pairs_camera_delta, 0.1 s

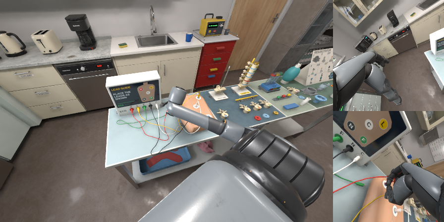R 66 -58 763, 26 49 83, -19 -82 54, 0, tips 17 40 108, 24 51 109, 6 44 75, -13 40 66. L -515 -53 135, 0 68 74, 59 60 -55, 96, tips 17 13 122, 29 -106 123, 6 -107 125, -18 -107 121. Base. Head -36 47. Camera 662, 0 -68 -74

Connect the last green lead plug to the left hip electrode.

R: position x=-6 y=+15 z=-2 rotation rx=+3.1 ry=+5.1 rz=-7.7 thumb thumb_x=+1 thumb_y=+2 thumb_z=-2 index index_x=+0 index_y=-3 index_z=-2 middle middle_x=+0 middle_y=+0 middle_z=-3 ring ring_x=+0 ring_y=+0 ring_z=-3 | L: position x=+0 y=+0 z=+0 | base forward=+0 left=+0 turn_left=+0.0
